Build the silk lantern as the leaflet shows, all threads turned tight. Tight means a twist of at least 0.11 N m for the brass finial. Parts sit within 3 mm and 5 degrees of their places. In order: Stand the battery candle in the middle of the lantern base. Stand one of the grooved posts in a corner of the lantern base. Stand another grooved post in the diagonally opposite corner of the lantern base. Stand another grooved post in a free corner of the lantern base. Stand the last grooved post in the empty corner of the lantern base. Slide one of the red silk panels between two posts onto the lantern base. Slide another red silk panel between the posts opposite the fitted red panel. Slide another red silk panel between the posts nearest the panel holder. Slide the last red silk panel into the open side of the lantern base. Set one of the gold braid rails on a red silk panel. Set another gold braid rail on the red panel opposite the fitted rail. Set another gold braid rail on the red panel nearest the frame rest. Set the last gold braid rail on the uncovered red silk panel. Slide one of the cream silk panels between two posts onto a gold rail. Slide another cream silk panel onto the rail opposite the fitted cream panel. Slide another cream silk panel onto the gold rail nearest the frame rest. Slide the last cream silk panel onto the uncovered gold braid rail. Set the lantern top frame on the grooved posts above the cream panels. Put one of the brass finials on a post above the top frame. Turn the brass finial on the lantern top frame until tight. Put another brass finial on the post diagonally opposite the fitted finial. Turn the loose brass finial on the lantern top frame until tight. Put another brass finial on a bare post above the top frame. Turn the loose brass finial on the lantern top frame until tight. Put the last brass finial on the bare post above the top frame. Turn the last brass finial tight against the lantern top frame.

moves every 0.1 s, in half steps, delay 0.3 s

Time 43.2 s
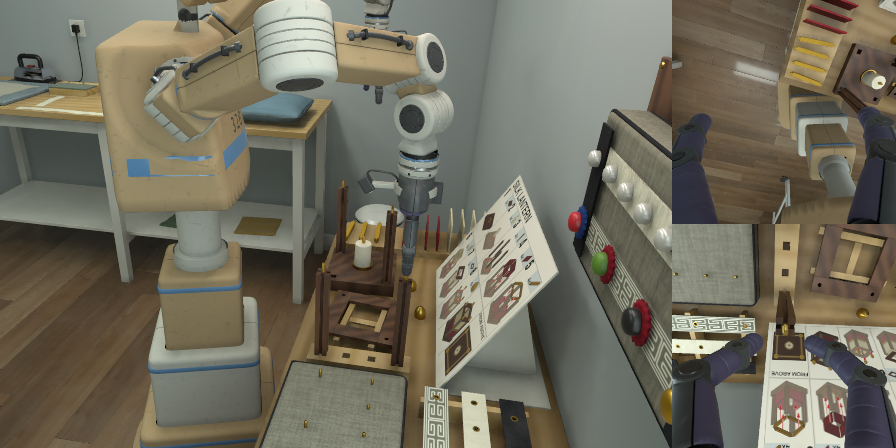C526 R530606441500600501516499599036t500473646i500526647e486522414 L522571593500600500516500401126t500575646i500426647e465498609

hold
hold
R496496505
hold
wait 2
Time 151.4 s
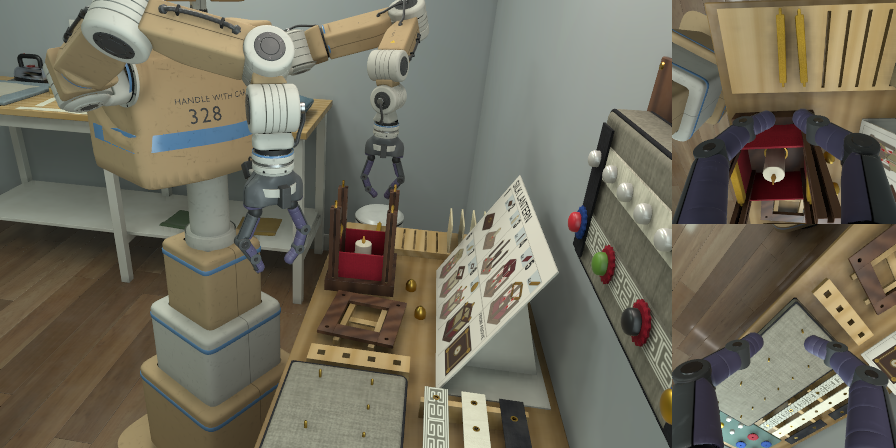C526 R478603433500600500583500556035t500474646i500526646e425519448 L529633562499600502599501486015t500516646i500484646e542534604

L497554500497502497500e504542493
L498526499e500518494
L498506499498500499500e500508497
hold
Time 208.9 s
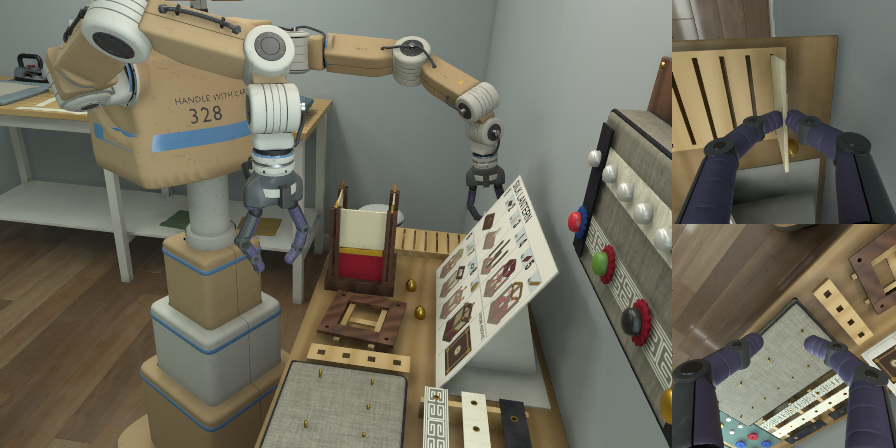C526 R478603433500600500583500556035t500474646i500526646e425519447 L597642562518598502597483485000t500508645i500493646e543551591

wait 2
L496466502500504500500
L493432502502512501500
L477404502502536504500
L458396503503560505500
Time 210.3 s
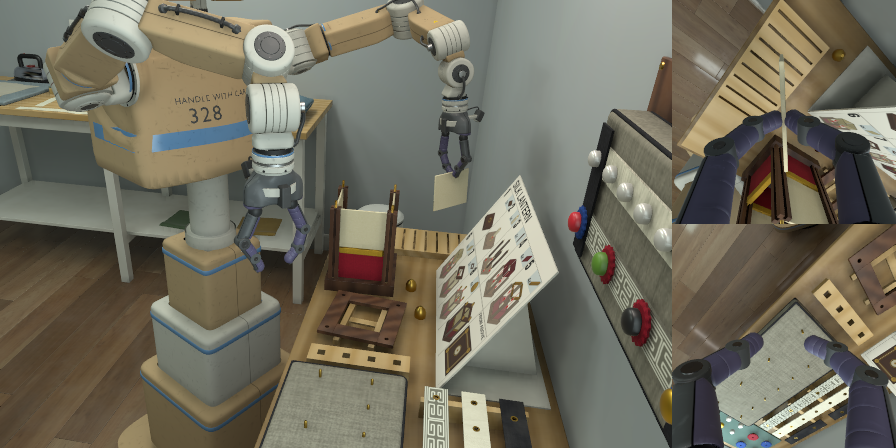C526 R478603433500600500583500556035t500474646i500526646e425519447 L566608560508600496540493409000t500508645i500493646e539525611

L382438457507554504500e464436456
L387440453503526503500e462440452
L395444450e465452449
L408456453e470468448
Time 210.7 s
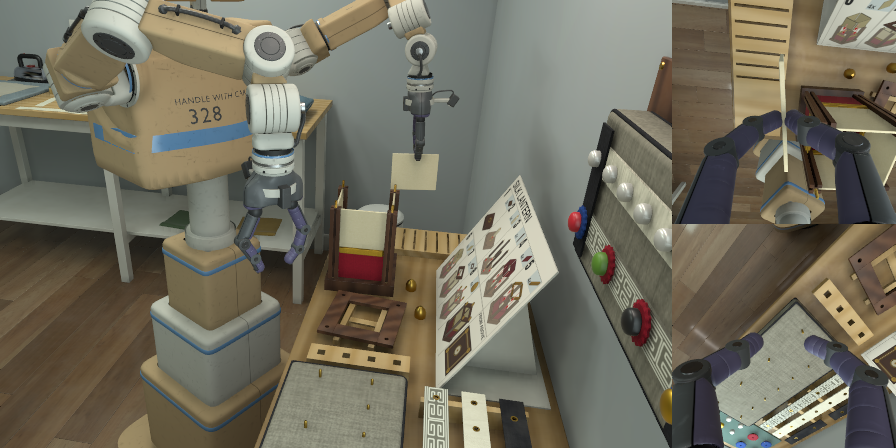C526 R477603433500600500583500556035t500474646i500526646e425519448 L542596553506600499490499401000t500508645i500493646e533512606

L429478463
L448498474500500503500
L472518487
L488530495
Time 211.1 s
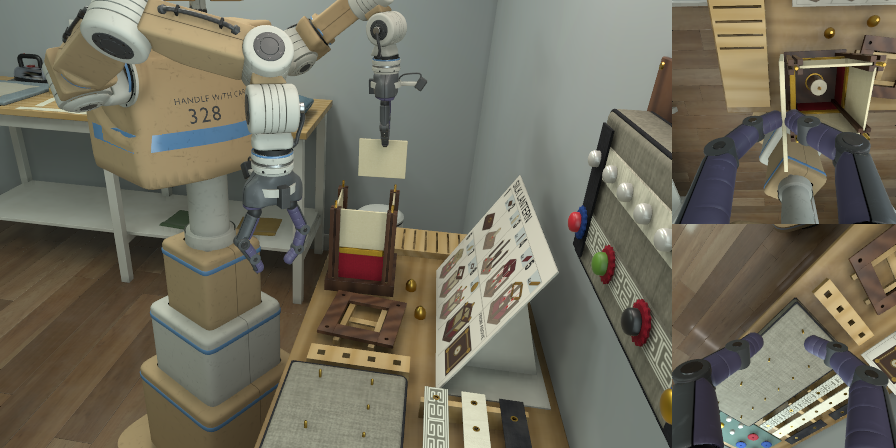C526 R477603433500600500583500556035t500474646i500526646e425519448 L524587544506600499486500401000t500508645i500493646e526504598

L496522502
L497508503
hold
hold
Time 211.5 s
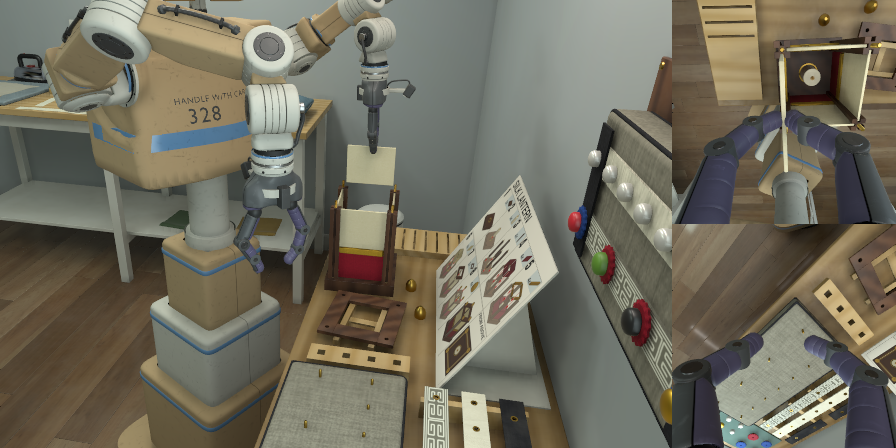C526 R478603433500600500583500556035t500474646i500526646e425519448 L521592542505600499486500401000t500508645i500493646e527506594

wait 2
L499498502
L502498501
hold
L499498502
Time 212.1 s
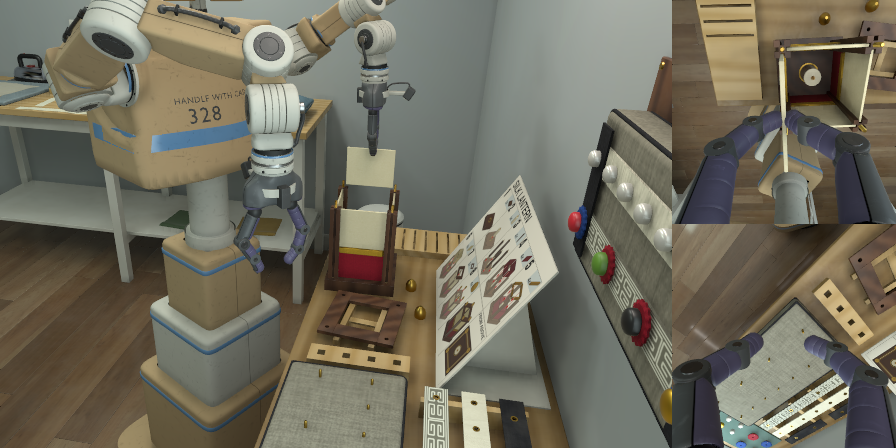C526 R477603433500600500583500556035t500474646i500526646e425519448 L521592542505600499486500401000t500508645i500493646e528506594

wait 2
L496500502
L493504502499498502500
L493506502
L496506502
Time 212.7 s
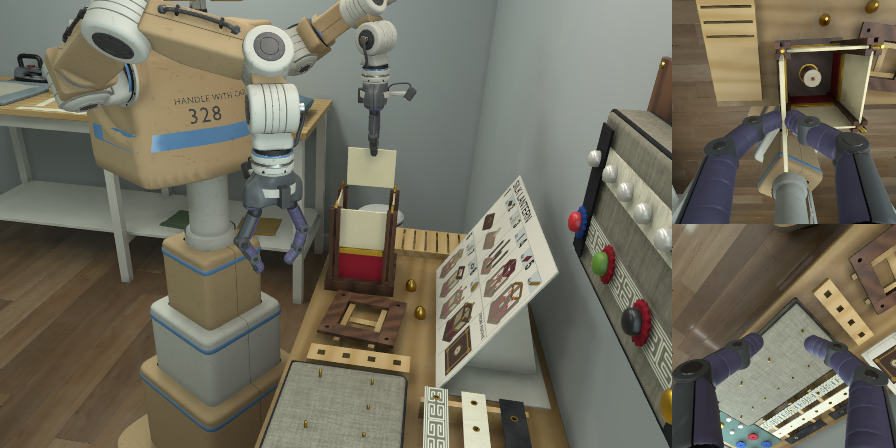C526 R477603433500600500583500556035t500474646i500526646e425519448 L521592542505600499486500401000t500508645i500493646e528506594

L499506502
L499506502
L499506502
L497506503
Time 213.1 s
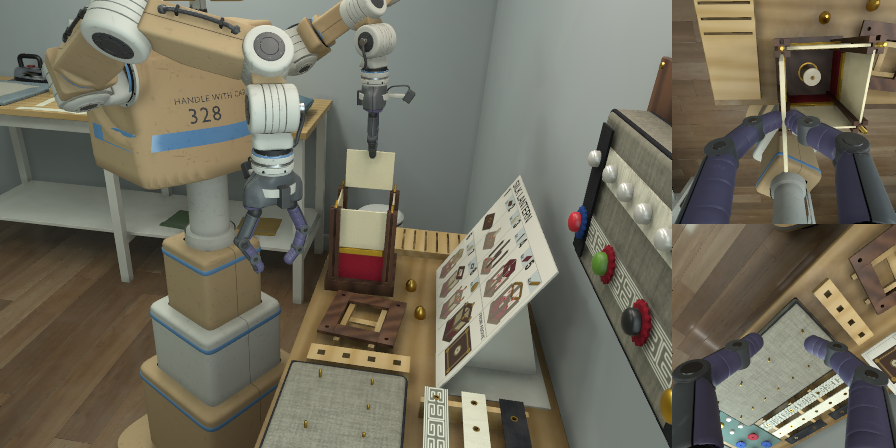C526 R477603433500600500583500556035t500474646i500526646e425519448 L521594542504600499487499401000t500508645i500493646e529507594

L497504503
hold
hold
L497498500
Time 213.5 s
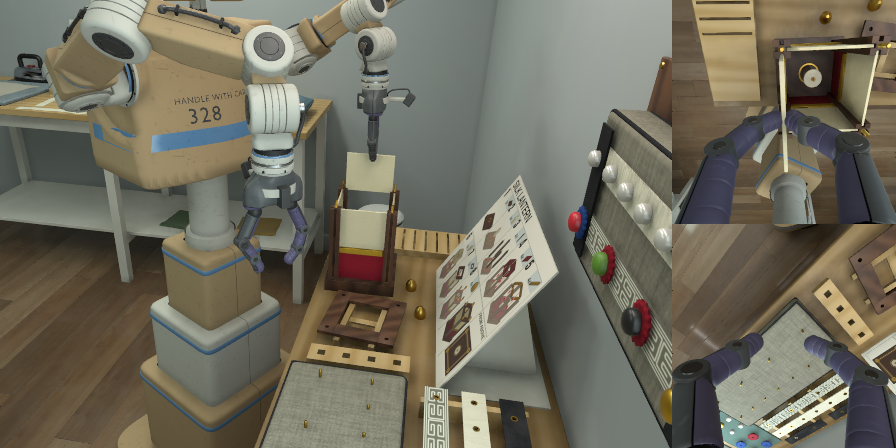C526 R477603433500600500583500556035t500474646i500526646e425519448 L521596542504600499487499401000t500508645i500493646e529508594

hold
L497512500499500502500
L496538502
L497564503
L499580502498500499500
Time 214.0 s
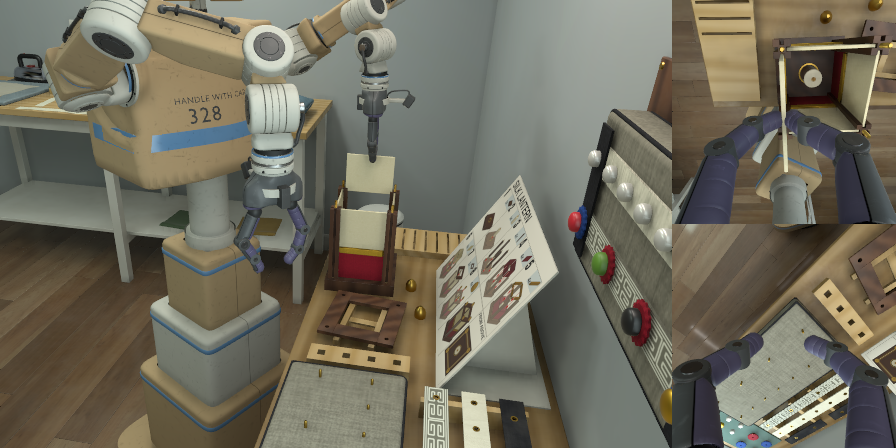C526 R477603433500600500583500556035t500474646i500526646e425519448 L521597542504600498487499401000t500508645i500493646e530509593

L499578502e519546474
L496560502e513532482
L496534502t500494497i500509496
Lt500501500i500501500
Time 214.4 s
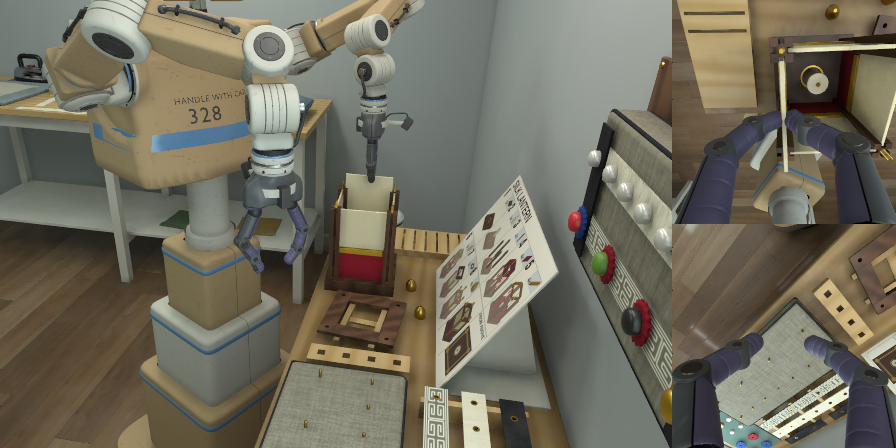C526 R478603433500600500583500556035t500474646i500526646e425519448 L521612542504600498487499401000t500508645i500493646e534518589

L499500502t500502500i500498500
Lt500504500i500496500
hold
hold
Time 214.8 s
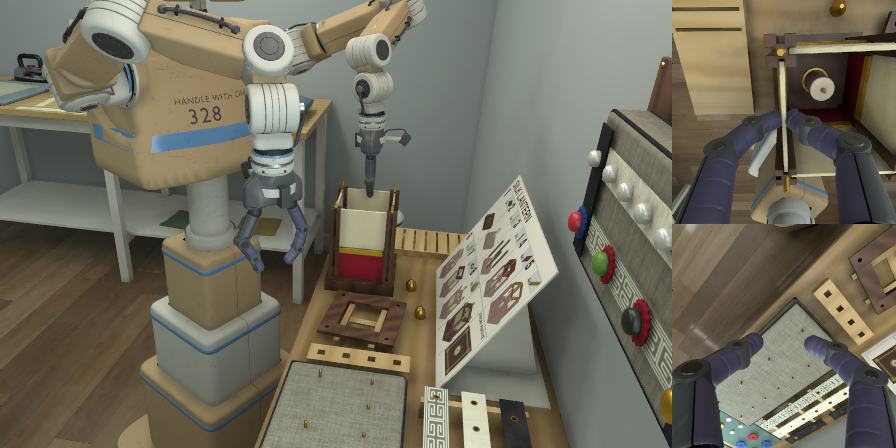C526 R477603433500600500583500556035t500474646i500526646e425519448 L521617542504600498487498401002t500510646i500491647e535520587

Lt500501500i500498500
Lt500501500i500498500
hold
hold
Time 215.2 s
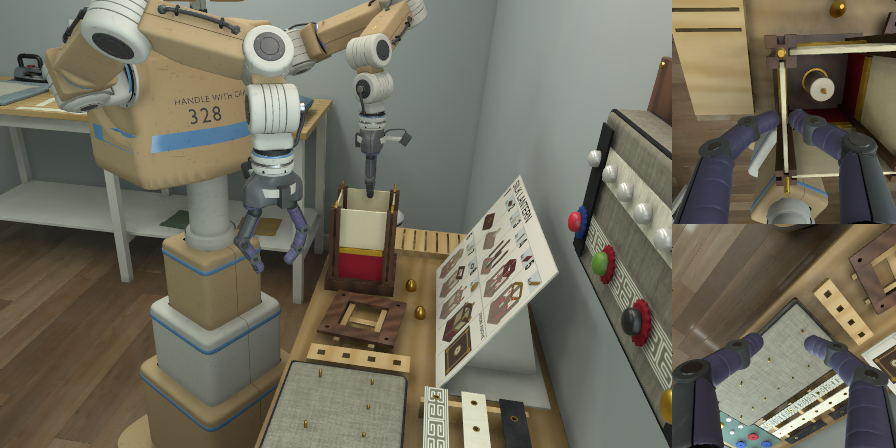C526 R477603433500600500583500556035t500474646i500526646e425519448 L521617542504600498487498401008t500512645i500488646e535520587

hold
L497464500t500501500
L497432500
L497424503
L497436503
